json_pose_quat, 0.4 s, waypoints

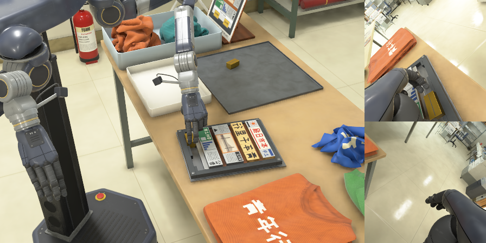R 302 -440 266, 0 0 -100, 82 -57 0, 96, tips 15 -12 123, 21 106 124, 4 106 125, -13 107 122, -28 104 102. L 428 86 53, 0 0 -100, -58 82 0, 58, tips 15 -10 124, 24 -83 126, 7 -84 125, -10 -40 65, -21 -39 60. Base. Camera 962 -1084 1063, -35 72 -60, 91 41 -4
{"right": {"position": [0.302, -0.440, 0.266], "rotation": [0.002, -0.887, -0.462, -0.001], "gripper": 0.096, "thumb": [0.015, -0.012, 0.123], "index": [0.021, 0.106, 0.124], "middle": [0.004, 0.106, 0.125], "ring": [-0.013, 0.107, 0.122], "little": [-0.028, 0.104, 0.102]}, "left": {"position": [0.428, 0.086, 0.053], "rotation": [0.001, 0.304, -0.953, 0.001], "gripper": 0.058, "thumb": [0.015, -0.010, 0.124], "index": [0.024, -0.083, 0.126], "middle": [0.007, -0.084, 0.125], "ring": [-0.010, -0.040, 0.065], "little": [-0.021, -0.039, 0.060]}, "base": [0.000, 0.000, 0.000]}

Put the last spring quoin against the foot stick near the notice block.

{"left": {"position": [0.423, 0.153, 0.098], "rotation": [0.000, 0.425, -0.905, 0.000], "gripper": 0.059, "index": [0.024, -0.084, 0.125], "ring": [-0.010, -0.040, 0.066]}}
